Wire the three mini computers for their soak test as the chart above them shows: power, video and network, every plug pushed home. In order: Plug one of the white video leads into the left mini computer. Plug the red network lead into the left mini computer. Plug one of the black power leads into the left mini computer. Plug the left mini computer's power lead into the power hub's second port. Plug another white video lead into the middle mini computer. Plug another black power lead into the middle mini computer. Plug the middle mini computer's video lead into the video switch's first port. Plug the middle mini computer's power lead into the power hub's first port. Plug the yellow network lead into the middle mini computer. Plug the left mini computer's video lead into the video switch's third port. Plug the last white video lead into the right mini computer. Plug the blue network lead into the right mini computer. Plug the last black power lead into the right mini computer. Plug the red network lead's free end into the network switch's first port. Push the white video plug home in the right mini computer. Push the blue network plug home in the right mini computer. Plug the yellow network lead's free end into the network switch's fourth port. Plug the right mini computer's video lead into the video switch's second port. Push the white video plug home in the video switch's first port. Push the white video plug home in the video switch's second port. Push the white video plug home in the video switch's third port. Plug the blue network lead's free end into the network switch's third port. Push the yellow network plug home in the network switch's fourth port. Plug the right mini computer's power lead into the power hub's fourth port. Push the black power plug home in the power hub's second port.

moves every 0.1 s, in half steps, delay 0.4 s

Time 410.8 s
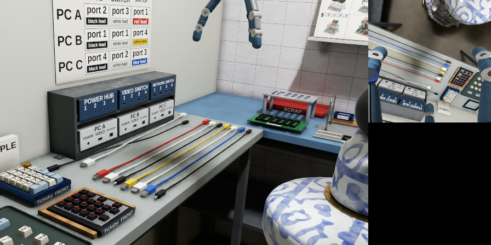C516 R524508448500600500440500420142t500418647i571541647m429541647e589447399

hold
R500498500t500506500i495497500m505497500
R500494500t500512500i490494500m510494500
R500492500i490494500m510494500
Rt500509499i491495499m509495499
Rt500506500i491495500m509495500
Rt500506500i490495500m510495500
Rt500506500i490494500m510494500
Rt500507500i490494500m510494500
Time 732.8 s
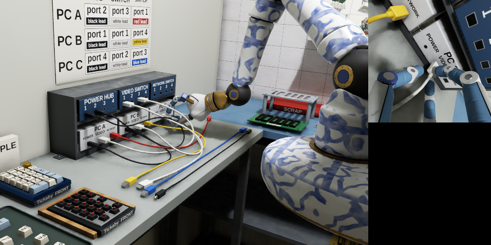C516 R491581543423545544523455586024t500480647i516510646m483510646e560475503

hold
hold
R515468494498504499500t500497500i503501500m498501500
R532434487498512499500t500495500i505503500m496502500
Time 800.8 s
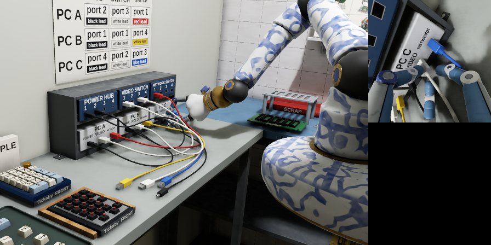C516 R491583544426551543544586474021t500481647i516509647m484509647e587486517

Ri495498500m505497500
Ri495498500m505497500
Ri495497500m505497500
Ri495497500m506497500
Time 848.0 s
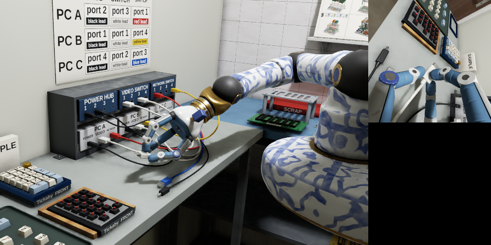C516 R479568444425551458435458564014t500483646i509505642m486511646e586530526

R507484613498552489500t501519489m520480484
R506494612498552489500t501519490i495497497
R496506612498552489500m519479484
R484512611498552489500
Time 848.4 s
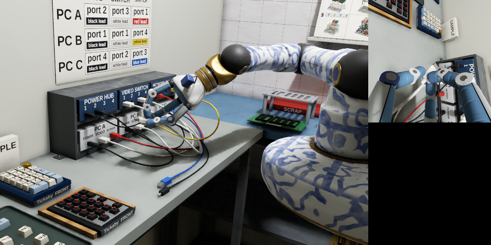C516 R478557461420557483455461580010t500484646i504502639m486510646e589525526

R471516601496552489500
R463518589496550489500
R459518567499540492500
R461514545499528494500m519478484
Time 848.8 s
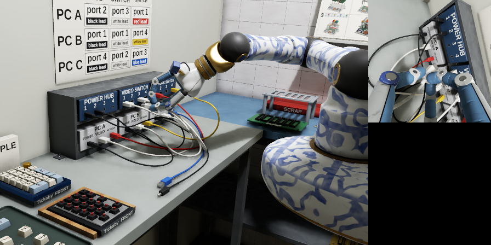C516 R479556488425564514488465593008t500484646i502502638m486510646e591520526

R475508524500516497500i497498499
hold
Rt500517491i500501500m516479486
Rt500514493i504503503m512481490
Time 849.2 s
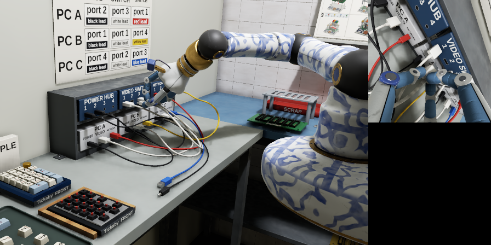C516 R473559504436569532513468594008t500484646i502502638m486510646e583519525

R499500502502498501500m512481489
R498498503505496504500
R498498506506494505500t500512494i502500500m509485492
R498498506505494504500t500509495i503501501m507488494
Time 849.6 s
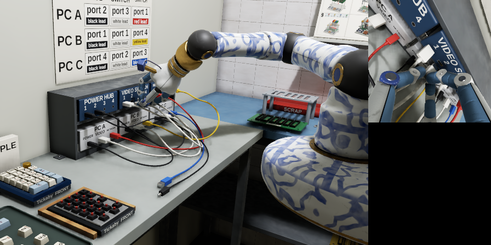C516 R470560507439570537519468593008t500484646i502502638m485510646e578518525

R498498506503496502500t500510496i502500501m512492494
hold
Rt500511496i499499500m514492493
Rt500513494i496498498m515489492
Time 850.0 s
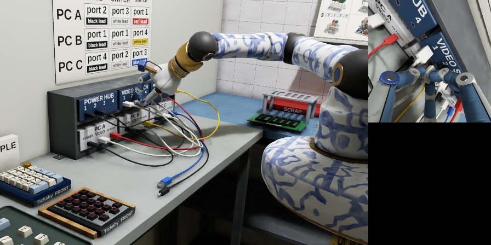C516 R469560508436568537517466592012t500484646i506504640m485510646e580519525

Rt500515493i493497496m516486490
Rt500517492i492495495m518484488
Rt500515493i494497497m516485490
hold
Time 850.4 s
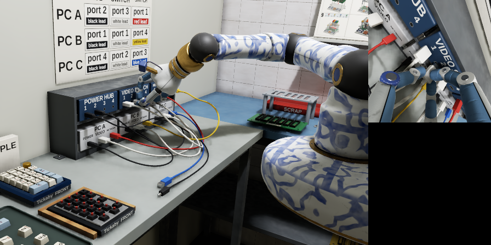C516 R469560508435567537516465592012t500484646i508504641m487512646e580519525

hold
R500502500500502507500t500515492
R501502498496506512500
R503502500495506514500
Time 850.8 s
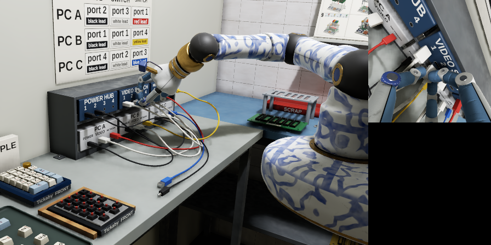C516 R469560508435567537516465592009t500485647i505503640m488513646e580519525

R503502500496504512500
R503502500497502508500
R500502500499502504500
R500500500
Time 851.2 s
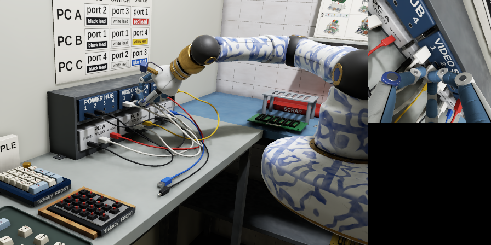C516 R469560508433565537519467592009t500485646i505502640m488513646e581521525

hold
hold
hold
R500500500498504503500
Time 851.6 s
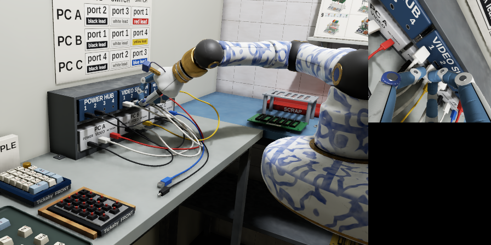C516 R469560508430561538524470592009t500485646i505502640m488513646e583524526

R500500500495506506500
R500500500495506506500
hold
R497502500
R494502501
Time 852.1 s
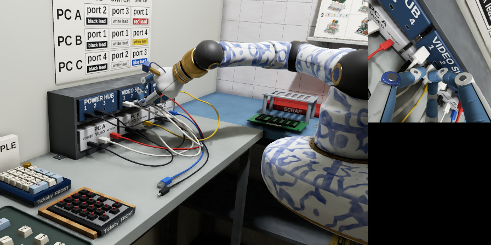C516 R469560508430561538525470592009t500485646i505502640m489513646e583525526

R493500502
R494498505
hold
Rt500517491i493496496m519483487
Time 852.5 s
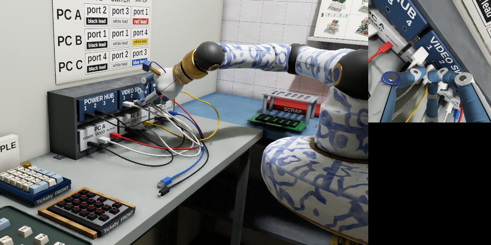C516 R469560508430560539528473592009t500485646i505502640m488513646e583526526

Rt500519490i491495494m521482485
Rt500521489i489494493m523481483
hold
R495500504
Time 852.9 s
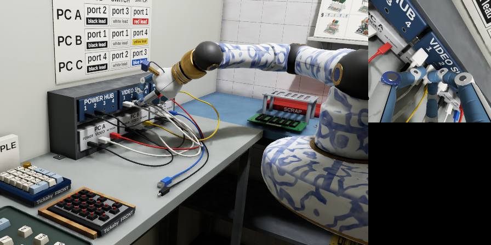C516 R468560508430560539528473592009t500485646i505502640m488513646e582526525

R494500505m523480483
R491500508
R490500510
hold
hold
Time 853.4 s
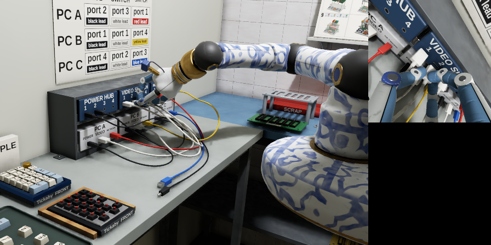C516 R468560508430560539528473592008t500486646i504502640m488513646e582526525

hold
R496502505
R502502501
R506502499
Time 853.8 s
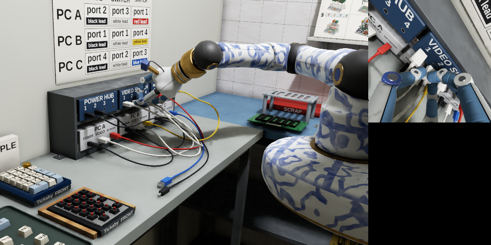C516 R468560509430560538528473592008t500486646i503502640m488513646e582526525

R508502499
R507502498t500519490i492496494m520482485
Rt500516492i495498497m516484489
hold
hold
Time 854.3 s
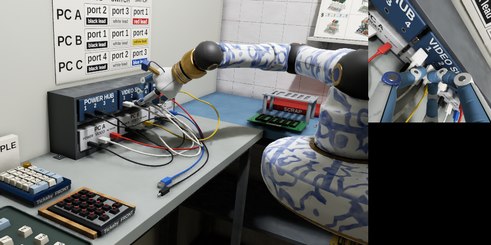C516 R469560508430559539528473592008t500486647i504502640m489513646e583526526

R500498500502502504500
R500498500504504508500
R501500498504504508500
R500500500502502507500
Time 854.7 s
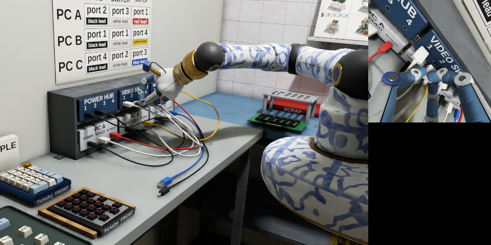C516 R469560508430559539528473592009t500485647i504502640m489513647e583526526

hold
hold
R497500500501500498500
R493500502501502496500
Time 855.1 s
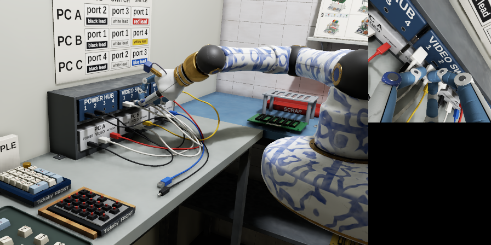C516 R470560508428556541531472591009t500485647i504502640m489513647e583528526

R492500504501502496500
R494500505
Rt500518491i493496496m519482487
Rt500520489i491495494m522481484
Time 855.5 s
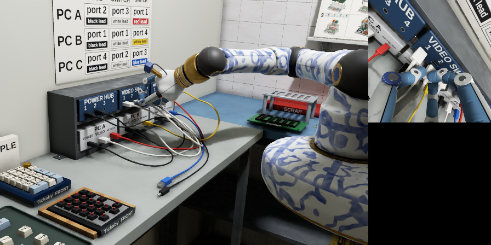C516 R469560508427555542531472591009t500485647i504502640m489513647e583528525

Rt500522488i489494492m524480482
hold
hold
R495500504
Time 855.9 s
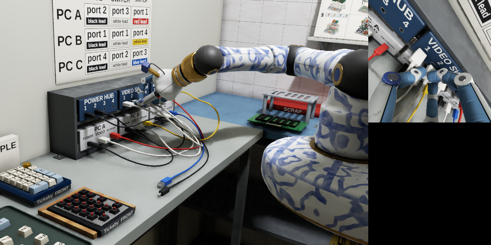C516 R468560509429556543532471590009t500486647i504502640m489513647e582527525

R494500505
R492498507
R491498508
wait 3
R492502507
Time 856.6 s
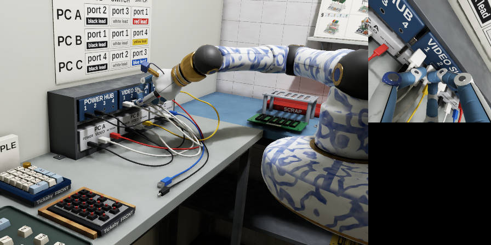C516 R468560509429556543532471590008t500486647i504502640m489513647e581527525

R491504506
R488502506
hold
R490500507
R490502507
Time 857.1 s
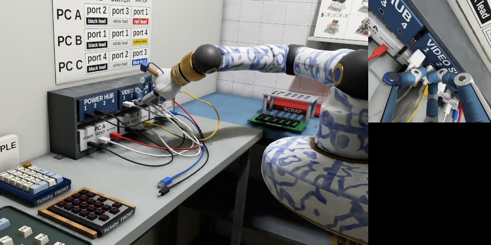C516 R468560509429556543532471590008t500486647i504502640m489513647e581527525

hold
hold
hold
R487502508
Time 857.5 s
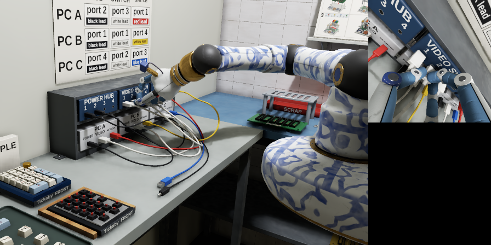C516 R467560509429556543532471590008t500486647i503502639m489513647e581527525

hold
R486500509
R486502509
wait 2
R486504509
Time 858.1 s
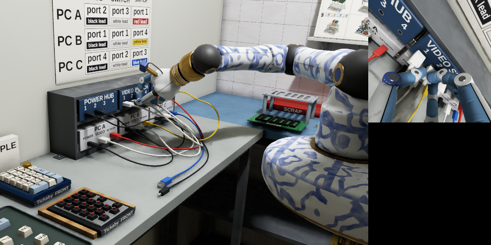C516 R467560509429556543532471590008t500486646i503502639m489513647e580527525

hold
R484504508
R484502508
hold
R484504508
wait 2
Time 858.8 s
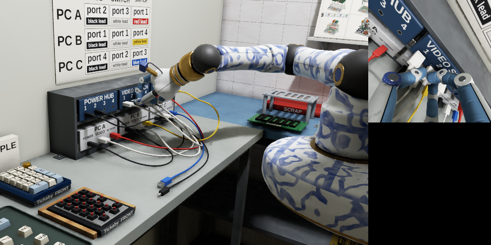C516 R467560509429557543531471590007t500487646i503502639m489514647e580527525

hold
R484506508
R484504508
hold
hold
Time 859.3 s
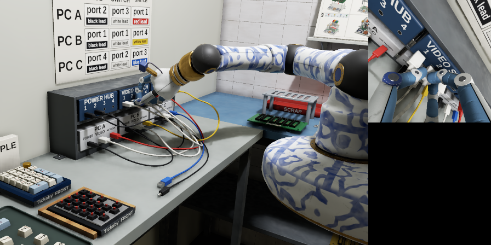C516 R467560509429556543531471590007t500487646i503502639m489514647e580527525

hold
R483504510
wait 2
R484504508
hold
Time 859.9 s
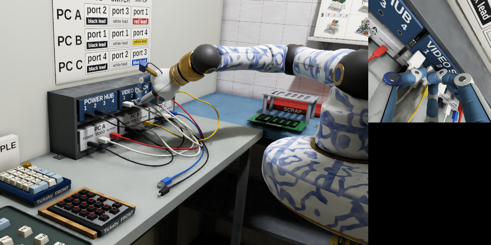C516 R467560509429556543531471590007t500487646i503502639m489514647e580527525

R485504506
hold
hold
hold
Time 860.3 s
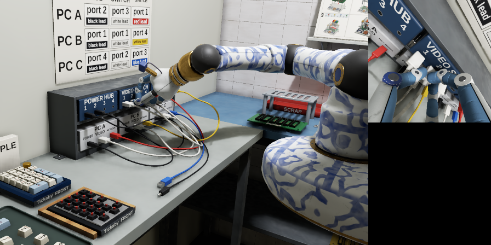C516 R467560509429556543531471590007t500487646i503502639m489514647e580527525

hold
hold
Rt500520489i491494494m524481483
R496504502t500510495i496497497m512490493
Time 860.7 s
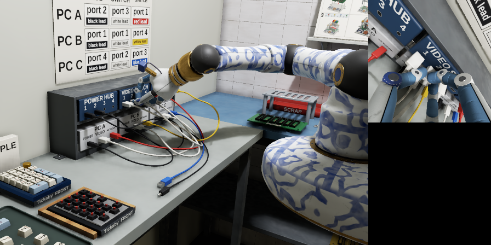C516 R466560509429556543532471590007t500487646i503503639m489514647e580527525

R501504498t500499500i499500500m500500501
R505504496i501500500m499500500
R505502496t500498500i501501500m498500500
R506500495t500498500i502501500m498500500
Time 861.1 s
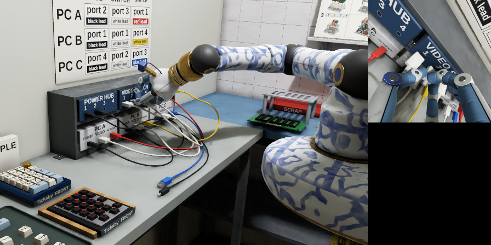C516 R466560509429556543532471590007t500487646i503503639m489514647e580527525

R509500494t500497499i503502500m496501499
R513496492t500491500i510506504m492500499
R514494491t500491500i512506505m491498499
R509496494t500493501i512506506m494497500
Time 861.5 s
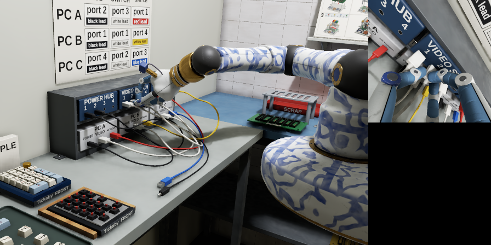C516 R467560509429556543532471590011t500485647i504503640m488516647e580527525

Rm498497500
Ri505503502
Rt500499500
R501498498
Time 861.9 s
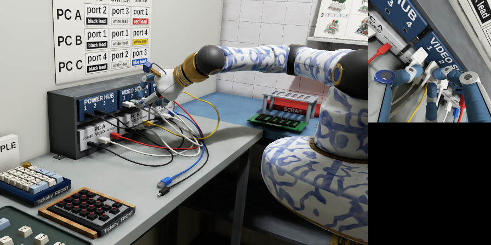C516 R470560507429556543532471590029t500476646i515509644m479514646e582527525

R505490496
R512482494i501500500
R515474494t500501500
R513472492
R508482493
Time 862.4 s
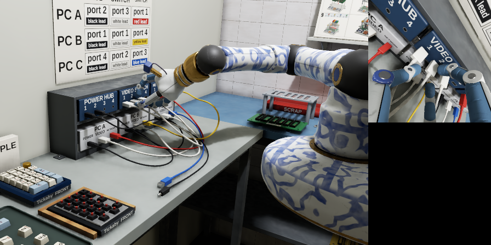C516 R470560507429556543532471590032t500475647i520512646m479513646e582526525

hold
hold
hold
R494502495502496494500t500501500i499499500m501499500
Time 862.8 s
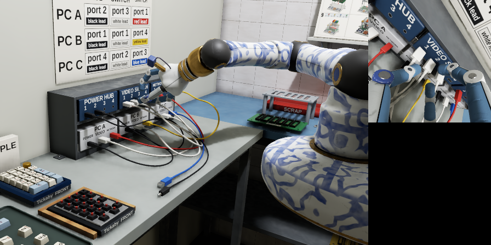C516 R473555506429556543532471590032t500476647i521512646m479513646e584524526

R484506488506492489500t500504498i495497498m505496498e478490499
R476510482506488485500t500501500i499500500m500499500e468484496
R476514479506486482500t500504499i496498499m504497499e460484493
R479510482506488485500t500499501i501501501m499501501
R482508487506490489500t500501500i498499500m502499500
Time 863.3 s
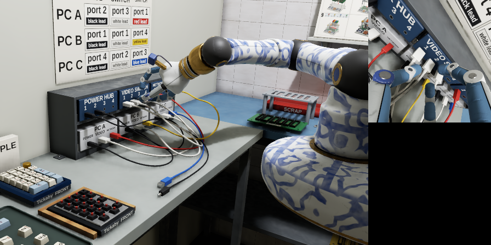C516 R472555505430557542529469591031t500477646i520512646m480512646e581522525

R490506493503494492500t500499501i502501501m498501501
hold
hold
hold
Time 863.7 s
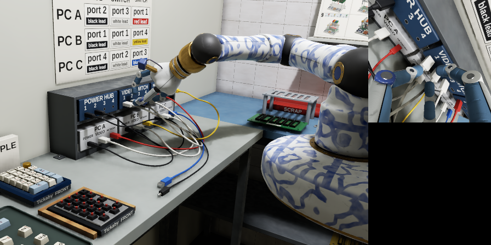C516 R467557501433563539518462591025t500479646i518510646m482510646e575519524

R498508499
R498518499
R497522500
R497520500
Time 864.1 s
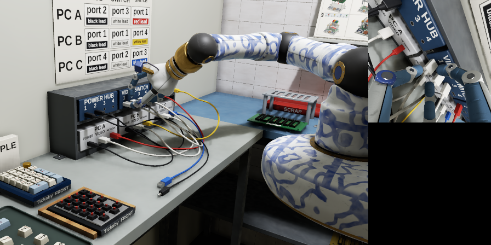C516 R467558500434564538515461591028t500478647i519511646m481511646e574518524

R496512502
R496506502
hold
Rm499499500
